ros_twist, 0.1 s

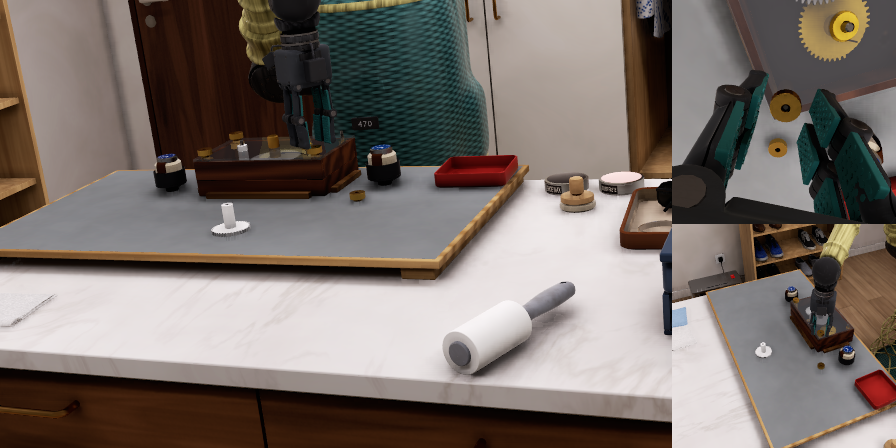R 765 55 135, 1 0 -100, -73 69 -1, 36. Camera 2530 615 540, -91 -28 -29, -25 96 -13

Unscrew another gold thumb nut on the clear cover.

twist: {linear: {x: 0.004, y: 0.001, z: -0.021}, angular: {x: 0.00, y: 0.00, z: 0.00}}
gripper: {position: 0.036}
